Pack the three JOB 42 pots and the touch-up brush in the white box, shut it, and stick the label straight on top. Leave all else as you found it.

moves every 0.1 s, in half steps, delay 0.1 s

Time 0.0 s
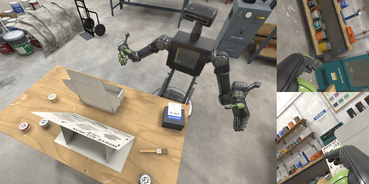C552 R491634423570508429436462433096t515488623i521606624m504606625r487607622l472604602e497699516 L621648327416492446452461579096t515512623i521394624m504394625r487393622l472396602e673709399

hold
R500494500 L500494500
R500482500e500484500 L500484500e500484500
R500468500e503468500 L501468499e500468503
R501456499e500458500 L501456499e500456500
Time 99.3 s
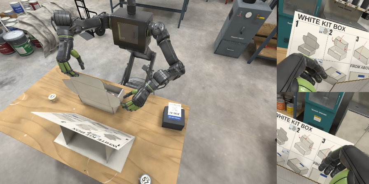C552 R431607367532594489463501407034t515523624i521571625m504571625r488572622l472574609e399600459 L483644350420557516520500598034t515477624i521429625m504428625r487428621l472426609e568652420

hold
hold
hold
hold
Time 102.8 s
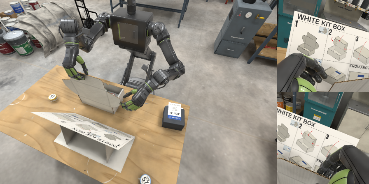C552 R435616367532594488462501407013t515531624i521559626m504559626r488560622l473561609e414623450 L483644350420557516520500598034t515477624i521429625m504428625r487428621l472426609e568652420

Rt500504500i500494500m500494500r500495500l500495500
Rt500504500i500494500m500494500r500494500l500495500
R497498503497500500500t500504500l500496500
R499498507486500506500t500504500i500497499m500498499e483520506
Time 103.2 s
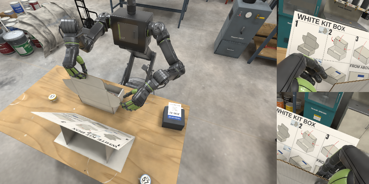C552 R435616367532594488462501407002t515536624i521553626m504552626r488553622l472555609e414623450 L483644350420557516520500598034t515477624i521429625m504428625r487428621l472426609e568652420

R502498513473500511500t500506498i500496498m500498498r500495499l500495500e464538515
R503498517469500512500t502517493i499490496m500495497e454542523
R505500521469500512500t503527487i499485493m501492496r500496498e456538524
R506502522468500511500t503529486i498484493m501492496r501495498l502497499e457536525
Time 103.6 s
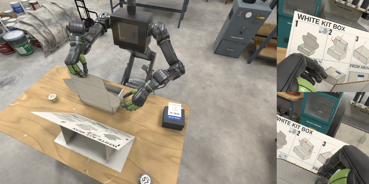C552 R435616369524592470463480409000t516538624i521551625m504551625r487550622l471551610e408630453 L483643350420557516520500598034t515477624i521429625m504428625r487428621l472426609e568652420

R509504522468500511500e465540525
R508506524469500512500r501497498l500498499
R509508525469500512500i492484492m500494497r500497498
R509512525468500511500l500498499
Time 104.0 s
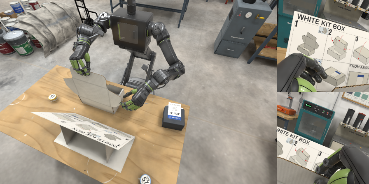C552 R437616373515584448466455417000t518538624i527550625m505550624r488549621l473550609e400639459 L483644350420557516520500598034t515477624i521429625m504428625r487428621l472426609e568652420

R508516524468500511500
R506522522469500512500i496482491r501496498l502497499
R505526521469502512500
R503532517471502511500
